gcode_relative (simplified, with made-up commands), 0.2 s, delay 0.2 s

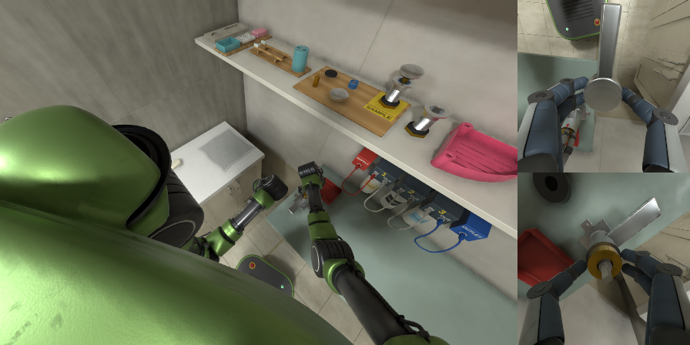R 575 23 122, -6 6 -100, -66 75 8, 48, tips 0 -33 145, 12 33 146, -12 33 146. L 381 194 190, -2 -6 -100, 26 96 -6, 41, tips 0 30 145, 12 -29 146, -12 -27 146. Base. Camera 92 37 976, 45 28 -85, 52 -85 0

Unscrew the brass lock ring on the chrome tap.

T1 G91 G1 X-0.6 Y-0.4 Z-0.2 A-0.1 B0.3 C-23.4 S50.8
T2 G91 G1 X0.0 Y0.0 Z0.0 A0.0 B0.0 C0.0 S26.4
